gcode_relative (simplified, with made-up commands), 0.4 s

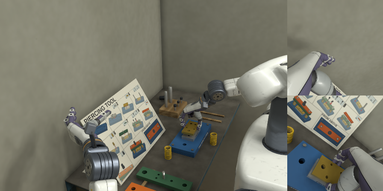R 434 -445 894, 0 0 -100, 100 0 0, 51, tips 14 14 124, 23 79 125, 6 80 125, -10 43 56, -22 42 51. L 587 46 1196, 28 -95 13, -96 -28 2, 96, tips 15 12 123, 21 -106 124, 4 -106 125, -13 -107 122, -28 -104 102. Base. Camera 43 628 1632, 46 -77 -45, -87 -48 -6

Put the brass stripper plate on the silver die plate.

T1 G91 G1 X0.4 Y0.2 Z-8.6 A0.0 B0.0 C0.0 S35.7
